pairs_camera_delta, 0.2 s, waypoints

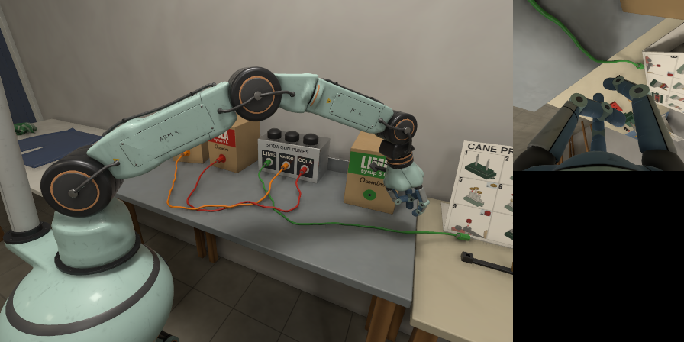R 418 104 744, 37 83 41, 93 -33 -19, 26, tips 0 29 103, 15 8 147, -15 9 147. Base. Camera 532, -2 -90 -44

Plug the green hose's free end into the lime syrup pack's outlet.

position x=+2 y=+0 z=+0 rotation rx=+0.2 ry=-0.6 rz=+0.1 grip=-1 thumb thumb_x=+0 thumb_y=+0 thumb_z=+0 index index_x=+0 index_y=+0 index_z=+0 middle middle_x=+0 middle_y=+0 middle_z=+0 | base forward=+0 left=-26 turn_left=+0.0
